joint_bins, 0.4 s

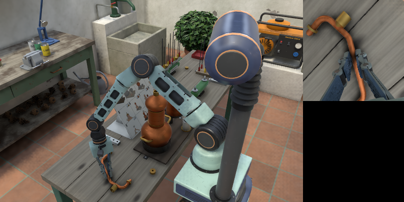R joints 5 53 27 100 -16 43 58, 460 165 783, -21 13 -97, 51 86 0, 13. Torso joints 351. Base. Camera -194 738 1787, 46 -68 -57, -84 -55 -2

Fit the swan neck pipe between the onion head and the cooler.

136 117 136 117 144 160 126 0 128 128 128 128
